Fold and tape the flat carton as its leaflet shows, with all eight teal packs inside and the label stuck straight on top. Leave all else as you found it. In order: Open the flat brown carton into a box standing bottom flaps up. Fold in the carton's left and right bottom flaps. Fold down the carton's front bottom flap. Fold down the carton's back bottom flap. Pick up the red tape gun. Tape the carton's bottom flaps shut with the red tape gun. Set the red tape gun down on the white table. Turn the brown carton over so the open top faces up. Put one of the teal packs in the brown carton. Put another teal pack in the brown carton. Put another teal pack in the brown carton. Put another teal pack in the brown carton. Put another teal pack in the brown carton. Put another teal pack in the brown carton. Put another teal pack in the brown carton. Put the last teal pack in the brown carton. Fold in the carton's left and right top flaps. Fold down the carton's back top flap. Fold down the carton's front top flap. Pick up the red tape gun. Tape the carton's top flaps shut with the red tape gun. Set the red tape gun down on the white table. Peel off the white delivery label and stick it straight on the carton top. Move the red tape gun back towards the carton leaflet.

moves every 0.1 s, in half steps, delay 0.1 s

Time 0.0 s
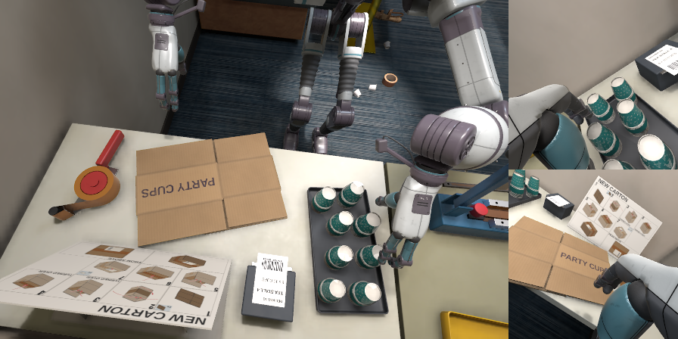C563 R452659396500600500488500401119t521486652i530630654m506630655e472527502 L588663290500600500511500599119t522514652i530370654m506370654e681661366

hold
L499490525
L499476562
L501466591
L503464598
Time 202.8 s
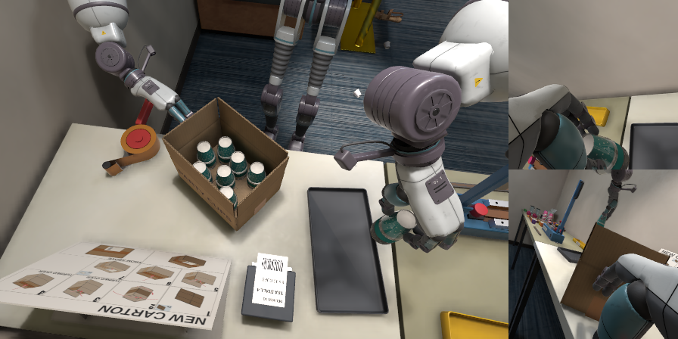C563 R455679379541589482561459432110t522493653i530623655m506624654e395576491 L574621283515599506446503584038t521471653i530414654m506413654e645537362

L409490550500548500500e493486502
L409494550499548502500e490494498
L409498552501548503500e484492498
L411504553502548501500e483498495
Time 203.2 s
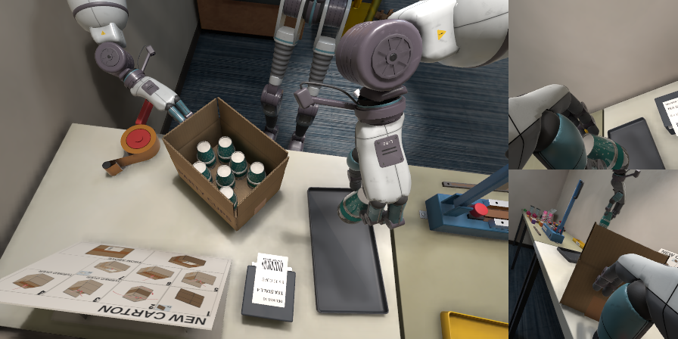C563 R455679379541589482561458433110t522493653i530623655m506624654e395576491 L555617293517599500478504597038t521471653i530414654m506413654e644533362

L409500552501546503500e480496496
L409502552501546503500e476498495
L409500550501548503500e476500495
L411504553502548501500e472502494
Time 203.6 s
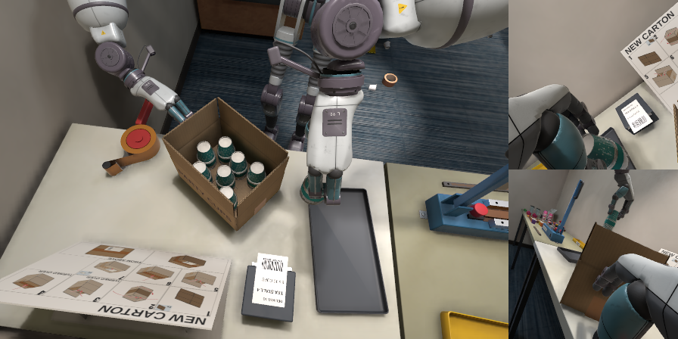C563 R455679379541589482561458432110t522493653i530623655m506624654e395576491 L536617304516599495512503599038t521471653i530414654m506413654e639532361

L409502550501548503500e472504494
L407502552501546503500e464504492
L404504553501538503500e454506491
L404504553501528503500e443502491
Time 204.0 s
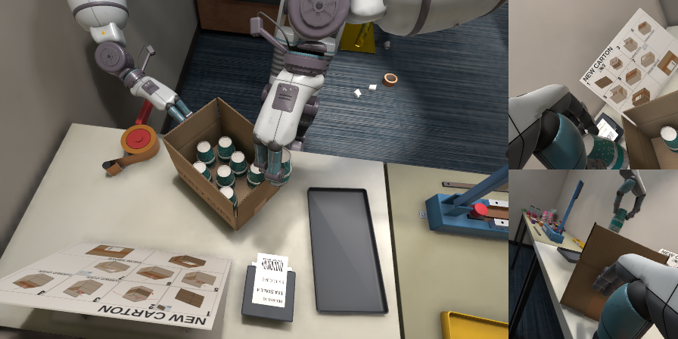C563 R455679379541589482561459432110t522493653i530623655m506624654e395576491 L517617315514599490544503590037t521471653i530414654m506413654e632532360

L437502535501516503500
L475500514
hold
hold
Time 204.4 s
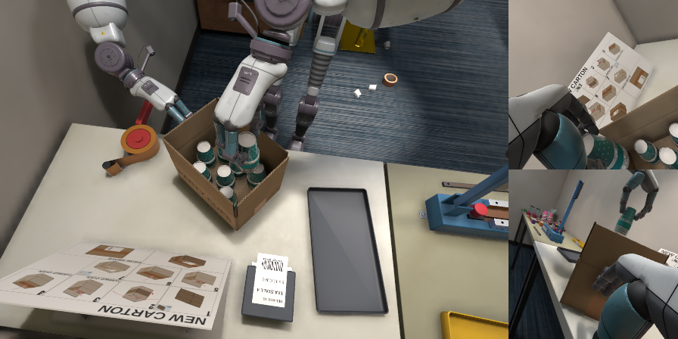C563 R455679379541589482561458432110t522493653i530623655m506624654e395576491 L503618322512599489556503583037t521471653i530414654m506413654e624532359

hold
hold
Rt500504500i500497500m500496500 L500554494
Rt500507500i500493500m500493500 L506608490e490558487
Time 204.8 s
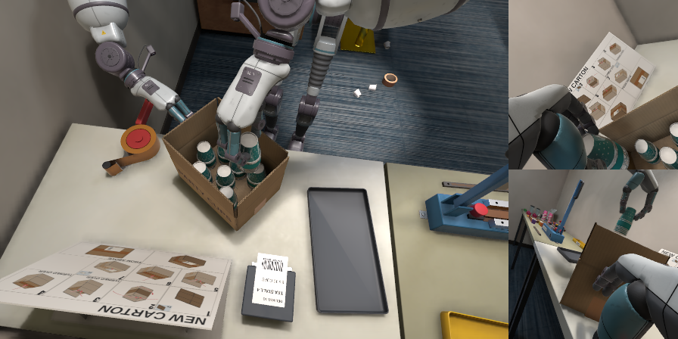C563 R456679379541589482561459432110t522493653i530623655m506624654e395576491 L504618322511599489556503583037t521471653i530414654m506413654e624532359

Rt500510500i500491500m500490500 L511644487e485576483
Rt500511500i500490500m500489500 L510636487e485574488
Rt500511500i500490500m500489500 L507638492e483582489
Rt500511500i500489500m500489500 L503630499e480580492
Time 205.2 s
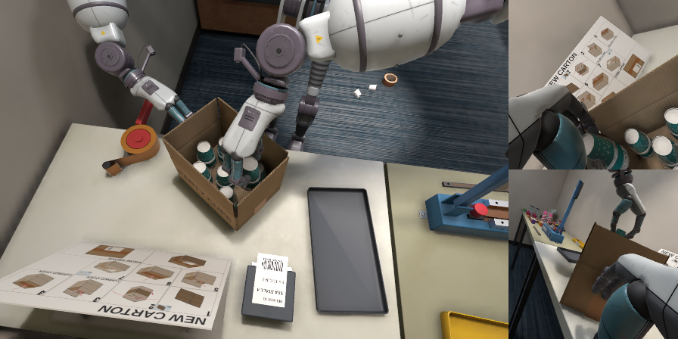C563 R455679379541589482561459432089t522503653i530613655m506613654e395577491 L505643319511599490556502583037t521471653i530414654m506413654e622546356

Rt500511500i500489500m500489500 L501620503e479574494
Rt500510500i500489500m500489500 L499602502e482564497
Rt500509500i500495500m500495500 L501572498
Rt500502500i500495500m500495500 L502552501498500499500t500494499i500504499m500501500
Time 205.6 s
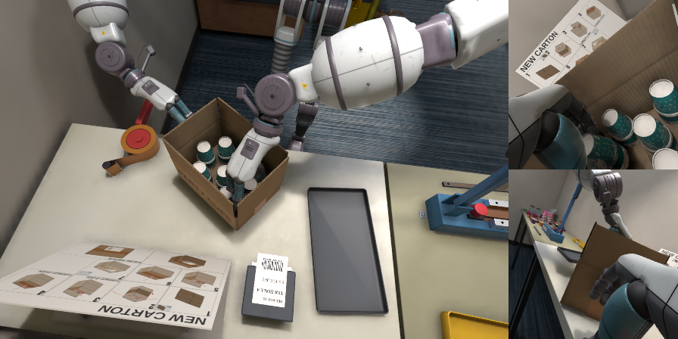C563 R455679379541589482561459432062t522516653i530599655m506599654e395576491 L506667319511599490556502583037t521471653i530414654m506413654e618561355

Rt500502500i500496500m500496500 L501530503t500498500i500502500
Rt500498500i500499500m499500500 Lt500501500i500499500m500499500
Rt500509499i500494499m500498500
Rt500501500i500499500m500499500 L500500500t500501500i500499500m500499500
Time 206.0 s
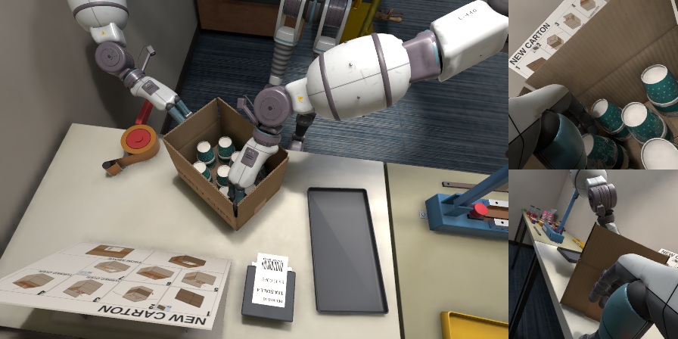C563 R455679379541589482561459432054t522520653i530594655m506594654e395576491 L506674319512599489556503583039t521472653i530413655m506413654e616566355

Rt500502500i500498500m500499500 L500496500i500499500m500499500
Ri500502500 L500484500t500503500i500497500m500497500
L498442499t501504500i500496500m500496500e509460499
L497400501t501503500e517432500
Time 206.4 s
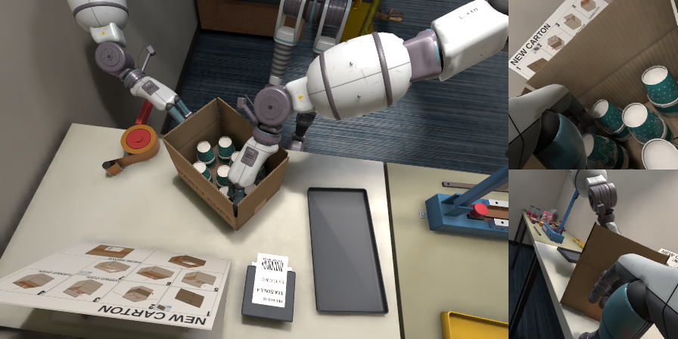C563 R455679379541589482561459432050t522523653i530592655m506594654e395576491 L506673319512599489556503583043t521474653i530411655m506411654e617565355

L496374505i500498500e518420503
L494374510m500499500e517422507
L491374512e513424510
L494380509502502501500t500498500i500502500m500501500e522430511
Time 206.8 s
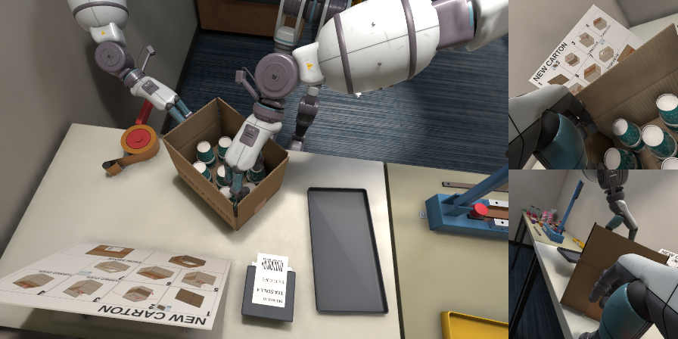C563 R455679379541589482561459432050t522523653i530593654m506594654e395577491 L505650320511599488556503583049t521477653i530408655m506408654e620551355

L514412492504506512500t500494500i500505500m500505500e556460511
R500494500 L536448473505510526500t500491500i500509500m500508500e596498512
R499450491495500502500 L552476460506514534500t500489500i500510500m500510500e620526517
R500408485492500503500 L558494456506516539500t500490500i500511500m500511500e625546521
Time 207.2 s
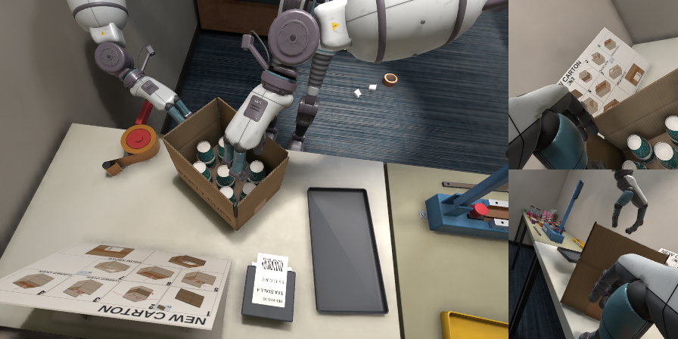C563 R455679379541589482561458432050t522523653i530593654m506594654e395576492 L506631319503599490559507580039t521472653i530412655m506412654e631542358

R495384481490500505500 L558502456507518542500t500490500i500511500m500511500e618552527
R493388484490500505500 L555512459507518543500t500492500i500506500m500504500e605554528
R494384478489500506500m500499500 L550516460505518543500t500498500i500504500m500504500
R501394475490500505500 L546536464505516536500m501500500
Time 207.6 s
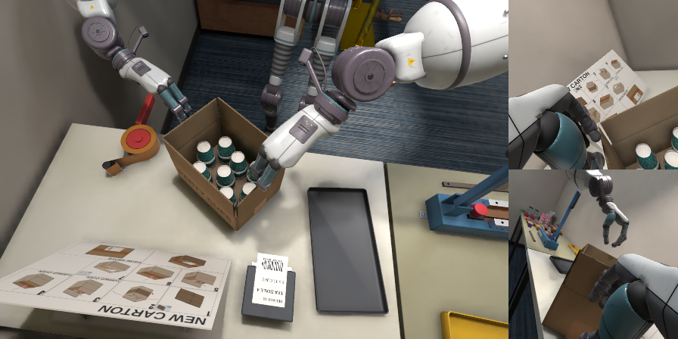C563 R454658375538589476562456435050t522523653i530593654m506594654e393567498 L517630311474596495565521573014t522460653i530425655m506424654e654551363

R526420454490500503500 L524570482504508523500t500499499i500504499m500502500
R553458435492500503500 L502598501502502511500t500499500i500501500
R573500423495500502500 L491580505t499500500i500501500m499500500
R572522425495500502500 Lt500497499i500502499m500501499
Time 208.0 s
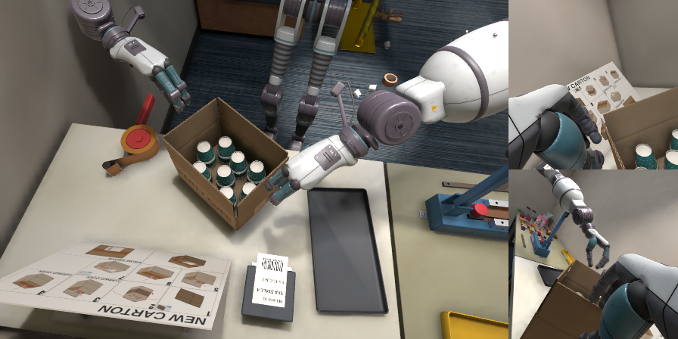C563 R459641367535589470564454438050t522523653i530593654m506593654e393561495 L521642308458591500566531569011t522459653i530428654m506426654e662564365

R548520454 L499500497t500500501i500499500m500501500
R520508486 Lt501500500i500499500m501500500
Lt500497500i500501500m500501500
L499498504t500499500i500499500
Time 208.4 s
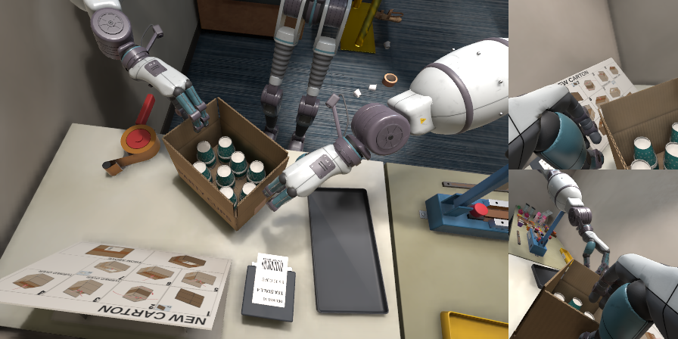C563 R469644356534589468564453439050t522523653i530593654m506593654e396563482 L521647307457590500565531569011t522458653i530428654m506426654e662569365

hold
Lm500500501
R500502496 L501502496
hold
